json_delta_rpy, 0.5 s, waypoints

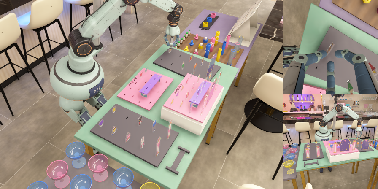R 307 473 71, 0 -1 -100, 100 -10 0, 24, tips 0 -20 146, 17 10 147, -17 10 146. Base. Camera 859 -901 1019, -35 63 -69, 87 50 1

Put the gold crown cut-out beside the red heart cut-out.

{"arm": {"position": {"x": 0.6, "y": 3.4, "z": -7.0}, "rotation": {"roll": 0.4, "pitch": -0.2, "yaw": 0.1}, "grip": 0.11, "thumb": {"thumb_x": 0.0, "thumb_y": 4.0, "thumb_z": 0.0}, "index": {"index_x": -4.0, "index_y": -3.0, "index_z": 0.0}, "middle": {"middle_x": 4.0, "middle_y": -2.0, "middle_z": 0.0}}, "base": {"forward": 0.2, "left": -0.1, "turn_left": 0.0}}
